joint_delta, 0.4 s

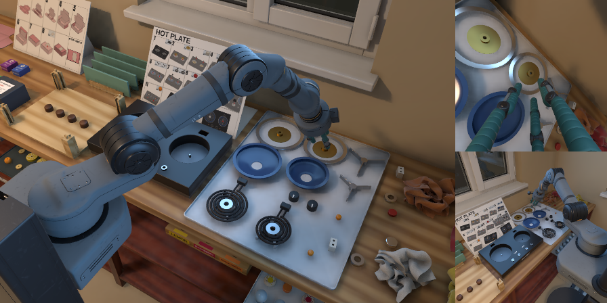R joints 23 9 61 73 27 20 32, 749 -338 105, 51 -13 -85, 85 -8 52, 43. Torso joints 830. Base. Camera -228 -544 982, 62 35 -70, 50 -87 1

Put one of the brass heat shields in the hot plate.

R478506590384499491599500
